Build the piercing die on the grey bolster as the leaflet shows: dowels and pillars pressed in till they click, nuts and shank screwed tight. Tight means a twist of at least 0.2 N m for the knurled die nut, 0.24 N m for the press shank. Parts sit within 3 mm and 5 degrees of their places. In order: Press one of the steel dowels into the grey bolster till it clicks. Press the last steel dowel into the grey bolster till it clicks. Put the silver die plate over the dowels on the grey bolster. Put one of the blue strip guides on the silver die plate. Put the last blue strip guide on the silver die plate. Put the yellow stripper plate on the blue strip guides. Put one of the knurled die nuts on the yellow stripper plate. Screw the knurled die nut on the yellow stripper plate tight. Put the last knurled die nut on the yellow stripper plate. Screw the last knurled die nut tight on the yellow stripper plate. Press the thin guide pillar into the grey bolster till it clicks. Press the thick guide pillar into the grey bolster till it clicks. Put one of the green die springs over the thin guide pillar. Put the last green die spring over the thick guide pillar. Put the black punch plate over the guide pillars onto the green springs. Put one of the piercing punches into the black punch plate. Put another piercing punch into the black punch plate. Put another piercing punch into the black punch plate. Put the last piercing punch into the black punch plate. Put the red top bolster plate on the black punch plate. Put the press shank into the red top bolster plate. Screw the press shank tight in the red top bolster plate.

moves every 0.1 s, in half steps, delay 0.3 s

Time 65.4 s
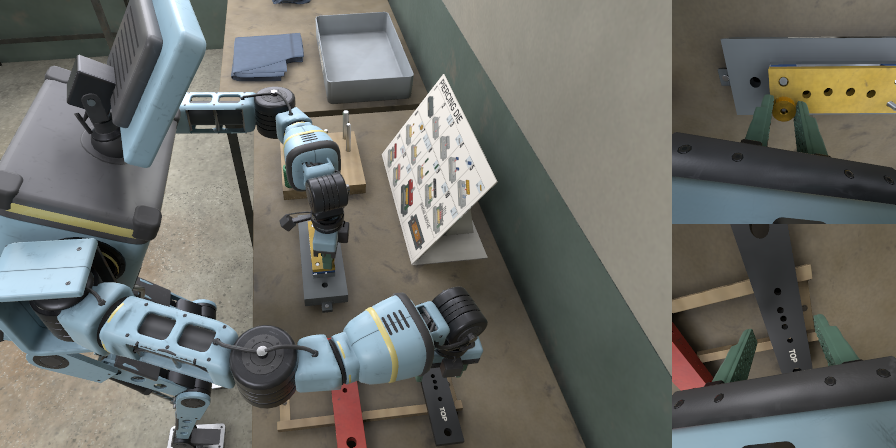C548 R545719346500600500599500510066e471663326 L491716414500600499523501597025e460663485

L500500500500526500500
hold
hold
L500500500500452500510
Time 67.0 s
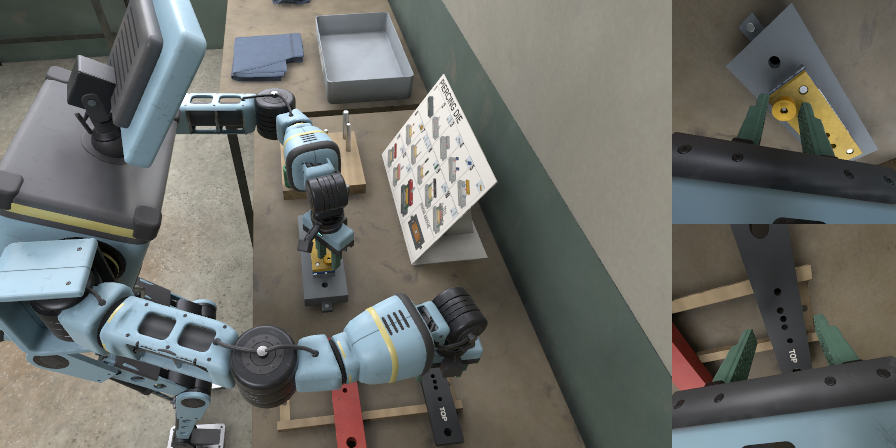C548 R545719346500600500599500510066e471663326 L491715414501600499422501562035e460664485

L500500500500380500500
L500502500500380500500e500504500
L500500500500382500500
L500500500500382500500
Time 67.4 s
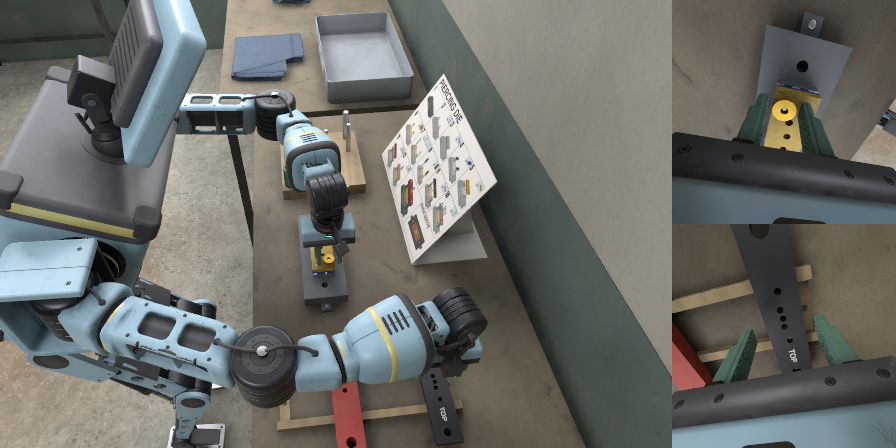C548 R545718346500600500599500510066e471663326 L491715414501600499402501478035e460665485

L500500500500380500500e500504500
L498500501500380500500
L500498500500380500500
L500500500500380500500e499506498
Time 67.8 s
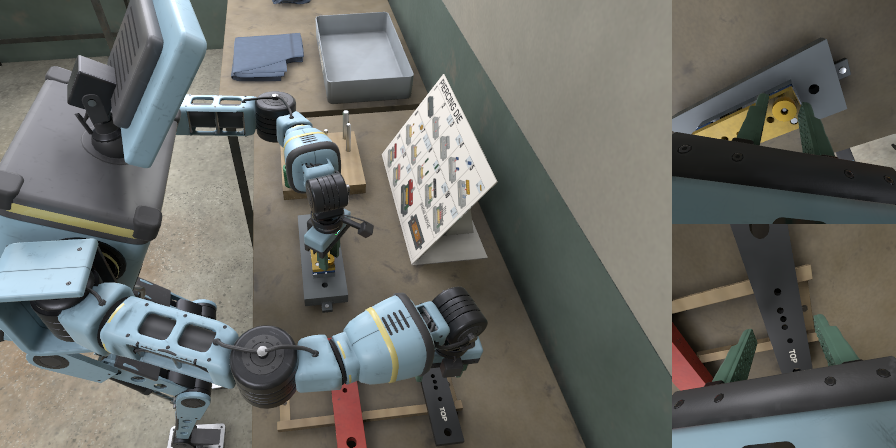C548 R545719346500600500599500510066e471663326 L491715414501600499455500411035e460666485

L500500500500380500500
L500500500500380500500
L500502500500380500500e500508500
L500500500500382500500
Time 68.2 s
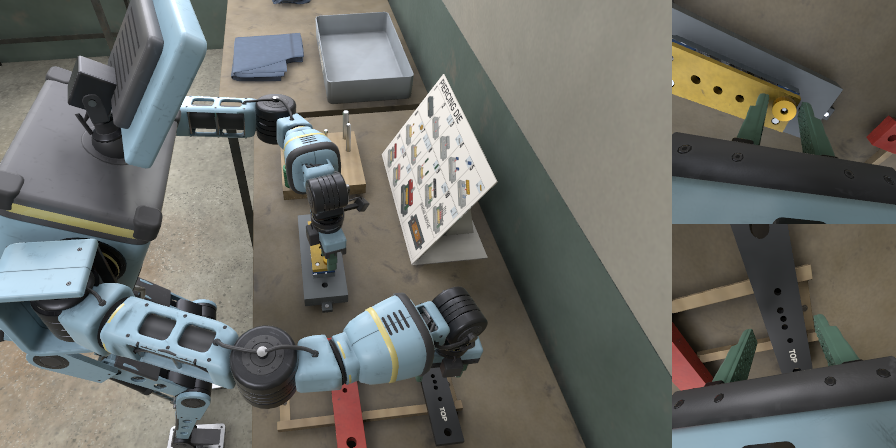C548 R545718346500600500599500510066e471663326 L491715414501600499541499409035e460667485

L500500500500390500500
L500500500500430500500
L500500500500474500500
hold
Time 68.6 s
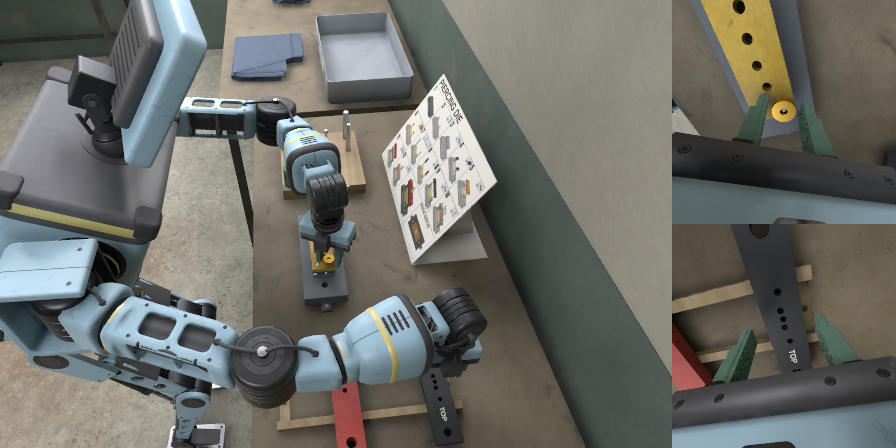C548 R545719346500600500599500510066e471663326 L491715414500600499596499473035e460669485

hold
L500500500500550500483e500492503
L500500500500598500500
L500500500500618500500
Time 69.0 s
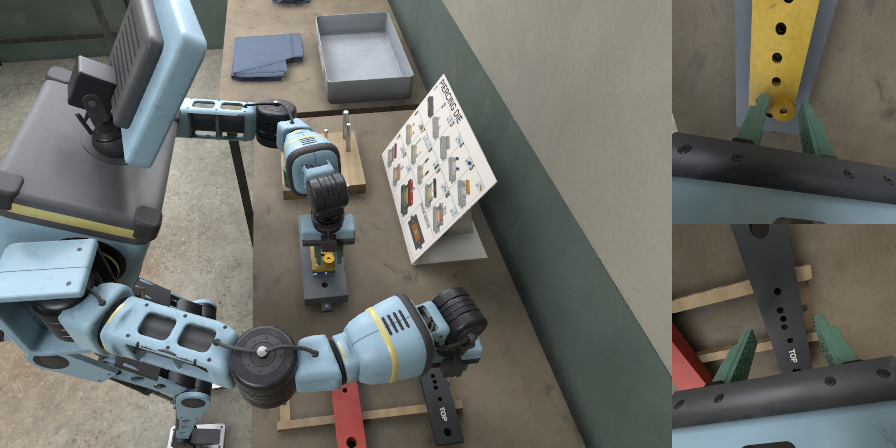C548 R545719346500600500599500510066e471663326 L491715414500600499600500505035e460670484

L500502500500618500500e501488502
L500500500500620500500
L500500500500620500500
L498500501500620500490e501492502
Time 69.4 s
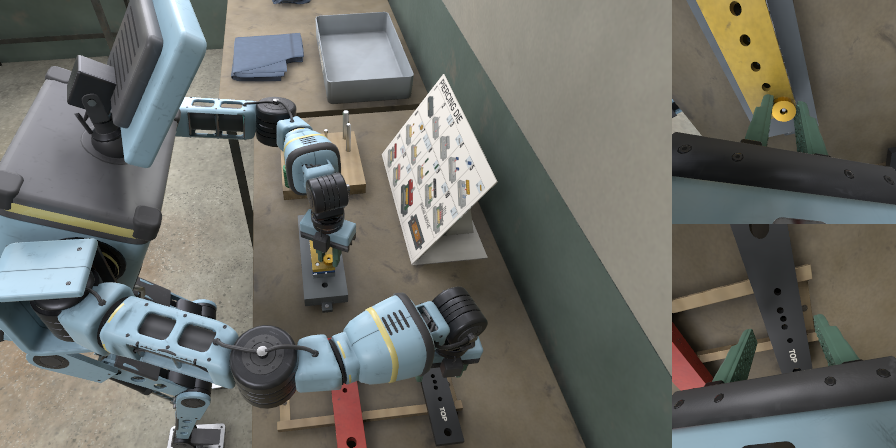C548 R545719346500600500599500510066e471663326 L491715414500600499587499450025e460669484

L498500501500620500500
L498500501500620500500
L498500501500620500500e500492503
L498500501500620500500
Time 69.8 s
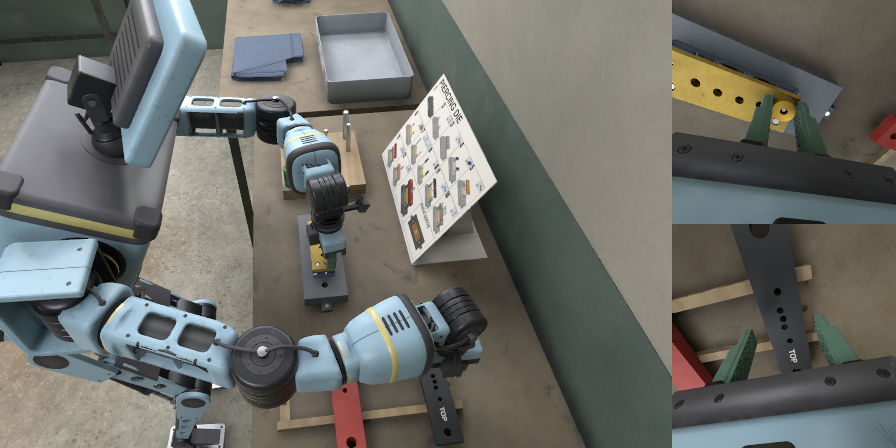C548 R545719346500600500599500510066e471663326 L491715414501600499516499401025e460667485

L498500501500620500500
L498500501500618500500e500496503
L498500501500620500500
L500500503500620500500e502492499
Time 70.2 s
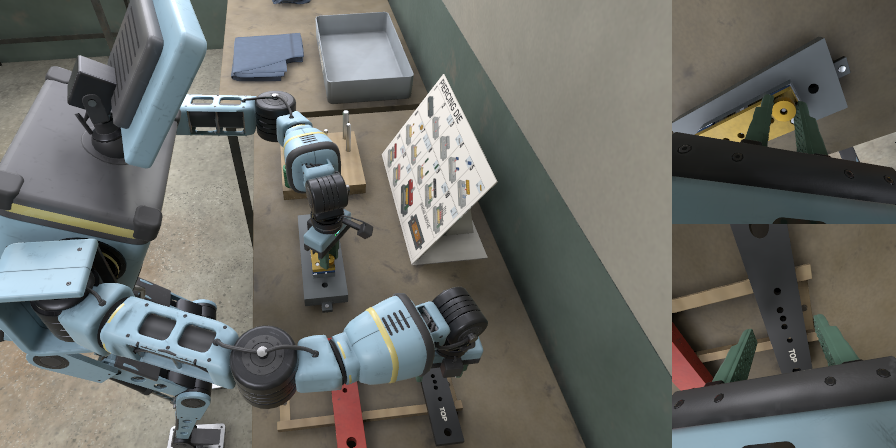C548 R545718346500600500599500510066e471663326 L491715413501600499434500425025e460665485

L500500503500620500500
L500500503500620500500
L500500503500618500500e502496499
L500500503500618500500
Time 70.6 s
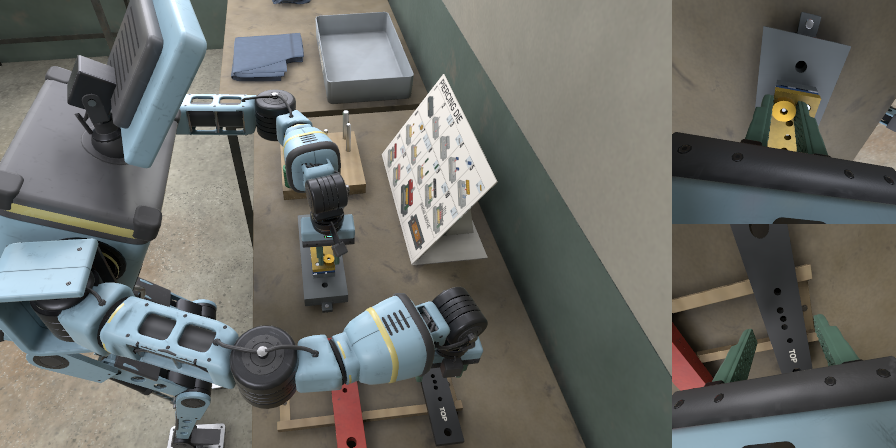C548 R545719346500600500599500510066e471663326 L491716413501600499400501504025e460665485

L501500502500620500500
L501500502500620500500e500492503
L501500502500620500500
L501500502500620500500
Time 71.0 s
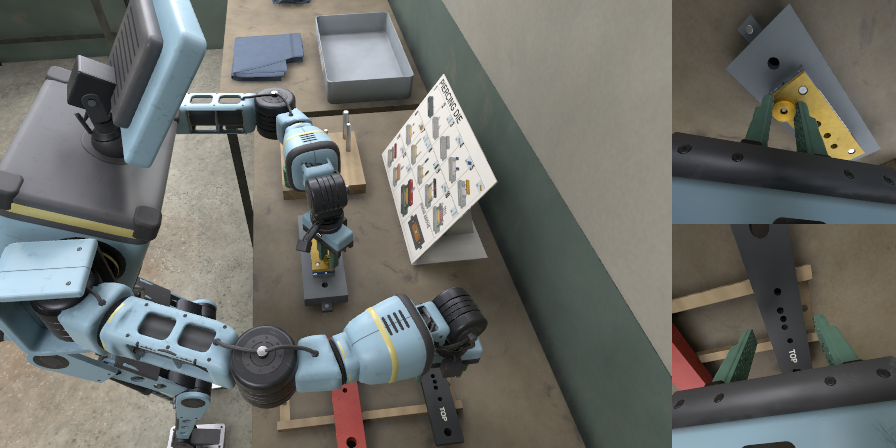C548 R545719346500600500599500510066e471663326 L491716413501600499439501579025e460664485

L501500502500620500500
L501500502500618500500e500494500
L501500502500610500500
L500500500500572500500
